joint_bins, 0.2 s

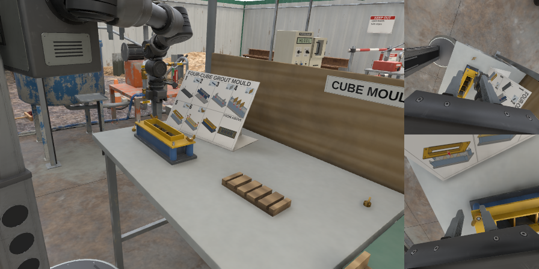R joints 83 -10 -114 64 -66 4 3, 527 32 908, 0 0 -100, -28 -96 0, 37. L joints 141 21 -128 120 -53 33 -91, 447 181 1233, 0 0 -100, 100 -8 0, 40. Torso joints 855. Base. Camera -310 -849 1277, 75 56 -36, 61 -79 4

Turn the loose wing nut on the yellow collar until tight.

128 129 130 145 127 121 143 87 128 128 128 128 128 128 128 93 128 128 128 128
